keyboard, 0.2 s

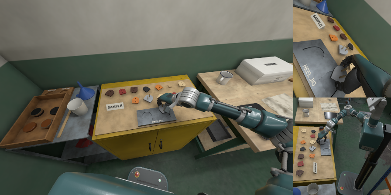R 106 518 337, 0 100 0, -57 0 82, 50, tips 15 17 124, 24 81 125, 6 81 125, -10 40 63, -21 39 57. Base. Head 12 51. Camera 558, 0 78 63, 100 0 0

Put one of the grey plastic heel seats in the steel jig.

> r3 s1 x15 thumb 0 1 0 index 0 -2 -1 middle 0 -2 -1 ring 0 0 -1 little 0 0 -1
